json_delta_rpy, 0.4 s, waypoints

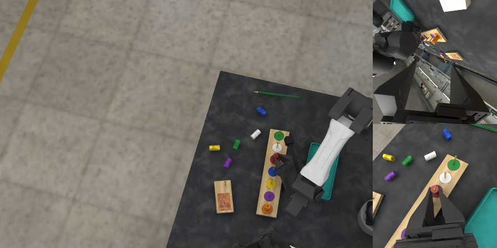R 305 -135 48, 45 -53 -71, -76 -64 0, 15. L 301 141 119, 16 -85 -50, 79 42 -45, 75. Camera 342 571 1801, 13 -40 -91, -98 -17 -7

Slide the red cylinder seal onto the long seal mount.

{"right": {"position": {"x": 0.4, "y": 0.0, "z": -1.6}, "rotation": {"roll": -0.2, "pitch": -0.3, "yaw": -0.4}, "grip": 0.41}, "left": {"position": {"x": -0.1, "y": 0.0, "z": -0.1}, "rotation": {"roll": 0.0, "pitch": 0.3, "yaw": -0.1}}}
